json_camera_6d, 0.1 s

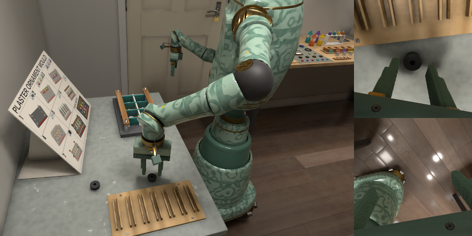R -19 -299 1614, -8 81 58, 13 -56 82, 110. L -82 173 848, -8 81 58, -100 -9 -1, 40. Base. Camera 679, 8 -81 -58
{"right": {"position": [-0.019, -0.299, 1.614], "rotation": [-0.988, -0.142, 0.058, 0.129, -0.564, 0.816], "gripper": 0.110}, "left": {"position": [-0.082, 0.173, 0.848], "rotation": [-0.044, 0.577, -0.816, -0.996, -0.089, -0.009], "gripper": 0.040}, "base": [0.000, 0.000, 0.000]}

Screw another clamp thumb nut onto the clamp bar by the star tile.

{"right": {"position": [-0.019, -0.299, 1.614], "rotation": [-0.988, -0.143, 0.058, 0.129, -0.564, 0.816], "gripper": 0.110}, "left": {"position": [-0.082, 0.179, 0.853], "rotation": [-0.045, 0.576, -0.816, -0.996, -0.089, -0.009], "gripper": 0.040}, "base": [0.000, 0.000, 0.000]}
